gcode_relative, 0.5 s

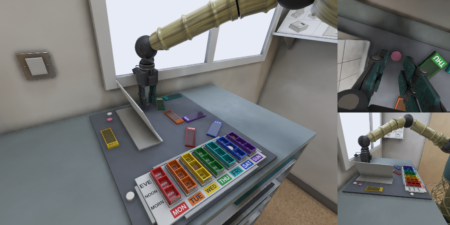R 928 -225 44, 0 0 -100, -30 -95 0, 30. Base. Camera 447 229 398, 52 -67 -53, -77 -64 4

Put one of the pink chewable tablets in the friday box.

G91 G1 X0.1 Y-0.5 Z-10.1
